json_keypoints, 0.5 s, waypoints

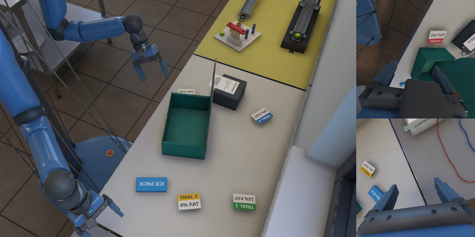R 365 -475 970, 41 -15 -90, -54 -84 -11, 94. L 404 138 985, 36 -30 -88, 93 6 36, 94. Base. Camera 613 -728 1900, -8 59 -81, 99 13 0
{"right": {"points": [315.8, -457.5, 1078.1, 395.3, -427.2, 976.0, 334.3, -522.7, 963.8]}, "left": {"points": [360.7, 174.4, 1091.0, 457.1, 141.2, 1005.8, 351.0, 134.9, 964.5]}, "base": [0.0, 0.0, 0.000]}

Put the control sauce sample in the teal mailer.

{"right": {"points": [316.7, -457.2, 1077.9, 396.1, -426.9, 975.8, 335.0, -522.5, 963.7]}, "left": {"points": [526.5, 230.4, 1023.5, 589.6, 186.2, 915.3, 476.6, 171.4, 915.5]}, "base": [0.0, 0.1, 0.000]}
